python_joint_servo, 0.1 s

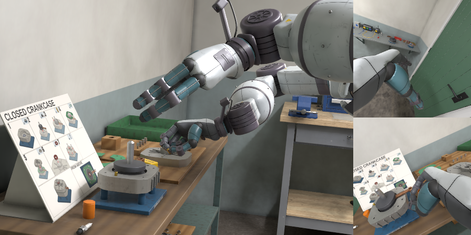R joints 108 53 -103 137 6 -72 155, 648 -51 986, 47 65 -60, 83 -55 5, 0, tips 24 46 133, 28 68 135, 9 56 78. L joints 80 113 -42 138 50 -80 152, 531 590 1237, 79 5 -61, 9 -100 3, 119, tips 21 14 152, 30 -130 154, 6 -130 154. Torso joints 438. Base. Camera 272 1553 1380, 21 -96 -17, -97 -23 7
right.servo_j([1.876, 0.926, -1.792, 2.397, 0.103, -1.259, 2.702])
right.gripper.move(0.000)
right.move_thumb(0.024, 0.046, 0.133)
right.move_index(0.028, 0.068, 0.135)
right.move_middle(0.009, 0.056, 0.078)
left.servo_j([1.399, 1.970, -0.731, 2.416, 0.865, -1.390, 2.660])
left.gripper.move(0.119)
left.move_thumb(0.021, 0.014, 0.152)
left.move_index(0.030, -0.130, 0.154)
left.move_middle(0.006, -0.130, 0.154)
torso.move(0.438)
base.move(0.000, 0.000, 0.000)

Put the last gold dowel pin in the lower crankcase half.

right.servo_j([1.736, 0.940, -1.704, 2.389, -0.057, -1.230, 2.781])
right.move_thumb(0.024, 0.049, 0.132)
right.move_index(0.028, 0.064, 0.134)
left.servo_j([1.398, 1.970, -0.731, 2.417, 0.864, -1.391, 2.660])
left.move_thumb(0.021, 0.013, 0.152)
